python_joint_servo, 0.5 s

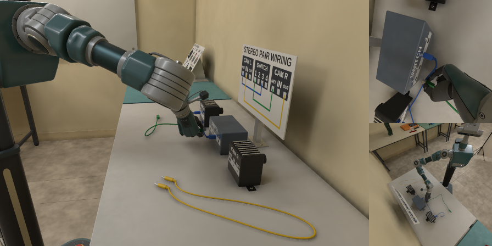R joints 37 69 -68 111 -147 53 25, 529 -293 51, 86 28 -43, -27 -46 -85, 0, tips 28 47 120, 23 70 127, 5 40 64, -10 38 59, -21 38 54. Torso joints 738. Base. Camera -256 -862 463, 72 59 -37, 64 -77 0
arm.servo_j([0.652, 1.203, -1.181, 1.937, -2.560, 0.922, 0.445])
arm.gripper.move(0.000)
arm.move_thumb(0.028, 0.047, 0.120)
arm.move_index(0.023, 0.070, 0.127)
arm.move_middle(0.005, 0.040, 0.064)
arm.move_ring(-0.010, 0.038, 0.059)
arm.move_little(-0.021, 0.038, 0.054)
torso.move(0.738)
base.move(0.000, 0.000, 0.000)

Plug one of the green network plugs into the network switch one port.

arm.servo_j([0.828, 1.027, -1.266, 1.908, -2.457, 1.443, 0.316])
arm.move_thumb(0.028, 0.049, 0.119)
arm.move_index(0.022, 0.066, 0.126)
arm.move_middle(0.005, 0.040, 0.065)
arm.move_ring(-0.010, 0.037, 0.059)
arm.move_little(-0.020, 0.037, 0.055)
